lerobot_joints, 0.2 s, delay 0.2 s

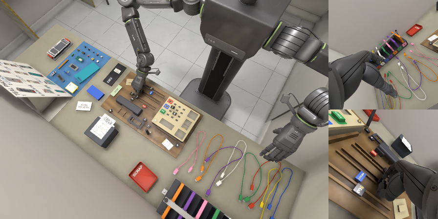R joints 71 74 -110 123 20 -47 80, 428 -285 842, 0 0 -100, 100 5 0, 5, tips 15 26 90, 15 50 91, 6 37 59, -8 34 53, -17 33 48. L joints 134 89 -115 131 79 -77 43, 423 332 1130, 0 0 -100, -100 0 0, 81, tips 13 10 103, 18 -89 104, 3 -90 105, -11 -90 102, -24 -88 86. Torso joints 754. Base. Camera 711 111 1738, -28 -23 -93, -58 81 -3
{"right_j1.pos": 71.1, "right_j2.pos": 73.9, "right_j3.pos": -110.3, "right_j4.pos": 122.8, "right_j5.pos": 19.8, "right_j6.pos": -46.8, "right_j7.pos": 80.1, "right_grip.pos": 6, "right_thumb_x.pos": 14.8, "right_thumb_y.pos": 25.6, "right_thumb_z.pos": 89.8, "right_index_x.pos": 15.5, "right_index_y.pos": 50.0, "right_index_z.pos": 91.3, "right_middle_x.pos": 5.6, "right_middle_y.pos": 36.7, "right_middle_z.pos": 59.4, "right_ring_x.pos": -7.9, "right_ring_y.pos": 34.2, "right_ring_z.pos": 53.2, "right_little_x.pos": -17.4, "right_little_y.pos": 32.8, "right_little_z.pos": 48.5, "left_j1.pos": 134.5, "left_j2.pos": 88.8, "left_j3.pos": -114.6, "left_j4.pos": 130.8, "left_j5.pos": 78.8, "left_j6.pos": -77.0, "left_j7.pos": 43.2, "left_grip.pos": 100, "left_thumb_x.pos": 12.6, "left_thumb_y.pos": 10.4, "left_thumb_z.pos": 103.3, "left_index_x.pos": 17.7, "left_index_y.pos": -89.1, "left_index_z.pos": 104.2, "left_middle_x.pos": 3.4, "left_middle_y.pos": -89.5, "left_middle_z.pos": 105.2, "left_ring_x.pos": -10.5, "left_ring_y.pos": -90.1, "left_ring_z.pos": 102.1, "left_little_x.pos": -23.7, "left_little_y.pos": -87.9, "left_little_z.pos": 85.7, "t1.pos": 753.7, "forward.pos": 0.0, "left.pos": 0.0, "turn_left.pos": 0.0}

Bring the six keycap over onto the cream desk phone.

{"right_j1.pos": 74.5, "right_j2.pos": 72.4, "right_j3.pos": -107.6, "right_j4.pos": 128.4, "right_j5.pos": 25.2, "right_j6.pos": -54.6, "right_j7.pos": 78.8, "right_grip.pos": 0, "right_thumb_x.pos": 14.6, "right_thumb_y.pos": 29.5, "right_thumb_z.pos": 88.9, "right_index_x.pos": 15.6, "right_index_y.pos": 45.3, "right_index_z.pos": 89.7, "right_middle_x.pos": 5.6, "right_middle_y.pos": 36.7, "right_middle_z.pos": 55.8, "right_ring_x.pos": -8.5, "right_ring_y.pos": 34.2, "right_ring_z.pos": 50.1, "right_little_x.pos": -17.6, "right_little_y.pos": 32.9, "right_little_z.pos": 45.8, "left_j1.pos": 134.5, "left_j2.pos": 88.8, "left_j3.pos": -114.6, "left_j4.pos": 130.7, "left_j5.pos": 78.8, "left_j6.pos": -77.0, "left_j7.pos": 43.1, "left_grip.pos": 100, "left_thumb_x.pos": 12.6, "left_thumb_y.pos": 10.4, "left_thumb_z.pos": 103.3, "left_index_x.pos": 17.7, "left_index_y.pos": -89.1, "left_index_z.pos": 104.2, "left_middle_x.pos": 3.4, "left_middle_y.pos": -89.5, "left_middle_z.pos": 105.2, "left_ring_x.pos": -10.5, "left_ring_y.pos": -90.1, "left_ring_z.pos": 102.1, "left_little_x.pos": -23.7, "left_little_y.pos": -87.9, "left_little_z.pos": 85.7, "t1.pos": 753.7, "forward.pos": -0.1, "left.pos": -0.2, "turn_left.pos": 0.0}
